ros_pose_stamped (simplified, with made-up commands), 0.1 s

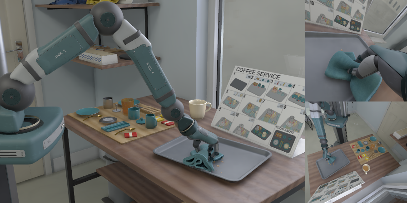R 636 183 29, 2 26 -97, 100 -7 0, 8, tips 21 29 125, 22 52 126, 5 52 123. Base. Camera 508 -963 586, -5 96 -29, 100 4 -2
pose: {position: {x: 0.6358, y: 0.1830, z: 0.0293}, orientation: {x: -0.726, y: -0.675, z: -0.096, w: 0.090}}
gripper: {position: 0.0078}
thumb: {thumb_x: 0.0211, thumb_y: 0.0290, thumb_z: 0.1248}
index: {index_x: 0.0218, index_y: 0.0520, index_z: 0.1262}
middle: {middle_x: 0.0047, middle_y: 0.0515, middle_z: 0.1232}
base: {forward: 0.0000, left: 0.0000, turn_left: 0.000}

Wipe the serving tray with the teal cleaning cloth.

pose: {position: {x: 0.6487, y: 0.1643, z: 0.0281}, orientation: {x: -0.736, y: -0.664, z: -0.098, w: 0.088}}
gripper: {position: 0.0002}
thumb: {thumb_x: 0.0198, thumb_y: 0.0652, thumb_z: 0.1091}
index: {index_x: 0.0178, index_y: 0.0253, index_z: 0.1123}
middle: {middle_x: 0.0046, middle_y: 0.0461, middle_z: 0.1202}
base: {forward: -0.0003, left: 0.0000, turn_left: 0.000}
